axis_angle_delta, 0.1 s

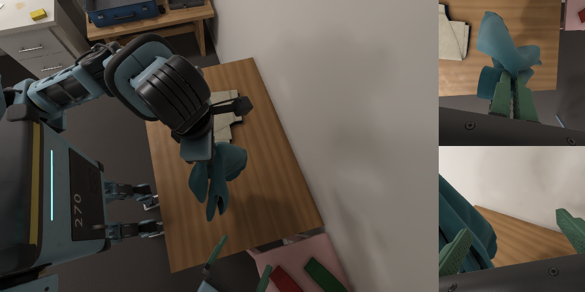R 500 -279 1214, 73 65 -21, 66 -75 0, 110. L 485 -38 1337, 18 -5 -98, -28 -96 0, 6. Base. Camera 460 -190 1763, 10 33 -94, 96 -28 0

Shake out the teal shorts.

right position: 0.1 0.0 -0.3; rotation: 0.01 0.98 -0.19 0.3
left position: 0.2 0.1 -0.3; rotation: 0.64 0.20 0.74 0.1; gripper: 0.7
base: 0.0 0.0 0.0
